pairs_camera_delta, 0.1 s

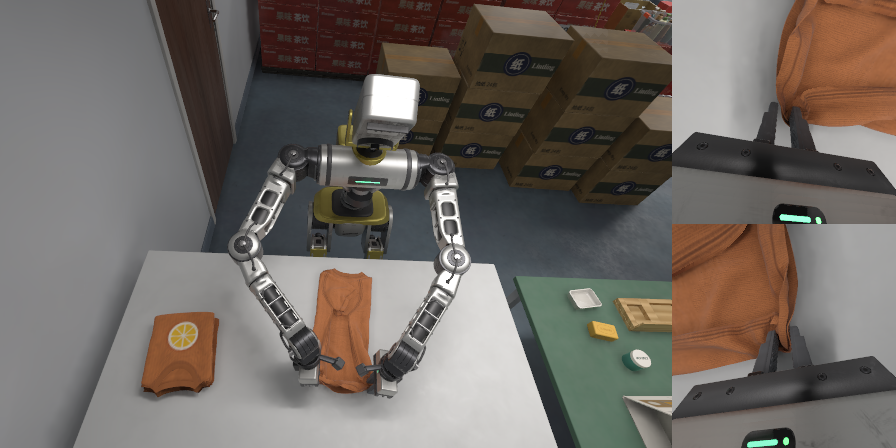R -59 445 1002, 11 72 69, -5 70 -72, 18. L 103 471 1004, -31 67 67, 5 -70 71, 18. Base. Camera 1892, 10 -61 -78

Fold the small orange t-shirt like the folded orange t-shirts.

R: position x=+0 y=+3 z=-4 rotation rx=-0.9 ry=-0.3 rz=+0.1 grip=+10 | L: position x=+0 y=+3 z=-4 rotation rx=-0.7 ry=+0.0 rz=+0.0 grip=+9 | base forward=+0 left=+0 turn_left=+0.0
